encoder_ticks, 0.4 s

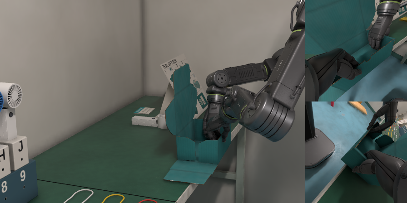R joints 27 36 -53 94 64 -69 -56, 409 -125 824, 1 -19 -98, -8 98 -19, 1, tips 12 44 103, 17 57 103, 3 58 103, -10 60 102, -23 65 92. L joints 18 40 -66 120 8 -56 74, 358 29 865, -9 -37 -93, -99 16 3, 0, tips 13 -31 104, 18 -41 104, 4 -39 104, -10 -37 101, -24 -40 92. Torso joints 829. Base. Camera -2 1523 1369, 36 -90 -24, -93 -37 -1
2359,2452,1441,3118,2776,1260,1416,1,12,44,103,17,57,103,3,58,103,-10,60,102,-23,65,92,2248,2501,1300,3417,2136,1409,2892,0,13,-31,104,18,-41,104,4,-39,104,-10,-37,101,-24,-40,92,829,0,0,2048

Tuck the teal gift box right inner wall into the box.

2358,2439,1430,3103,2766,1263,1414,0,19,80,78,17,45,100,3,57,103,-10,58,101,-23,63,92,2242,2499,1299,3421,2120,1408,2896,0,13,-30,104,18,-41,104,4,-39,104,-10,-38,101,-24,-40,92,828,0,0,2048
